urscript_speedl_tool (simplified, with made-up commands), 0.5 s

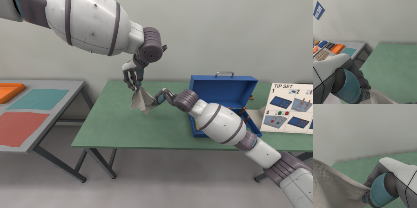R -19 504 537, -71 70 10, 13 0 99, 0, tips 14 51 152, 27 64 155, 5 67 155. L -107 356 503, 0 100 0, 84 0 -54, 0, tips 20 -47 154, 30 -61 155, 6 -61 155. Base. Head 0 44. Camera 646, 0 69 72, 100 0 0

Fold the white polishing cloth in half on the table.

right: speedl(in_tool([-0.032, 0.015, -0.043, 0.09, -0.26, -0.09]), a=5)
right: rq_move(255)
right: set_thumb([0.000, 0.000, 0.000])
right: set_index([0.000, 0.000, 0.000])
right: set_middle([0.000, 0.000, 0.000])
left: speedl(in_tool([0.021, -0.008, 0.033, 0.00, -0.01, 0.61]), a=5)
left: rq_move(255)
left: set_thumb([0.000, 0.000, 0.000])
left: set_index([0.000, 0.000, 0.000])
left: set_middle([0.000, 0.000, 0.000])
set_base([0.000, 0.000, 0.000])
set_head([0.00, 0.00])
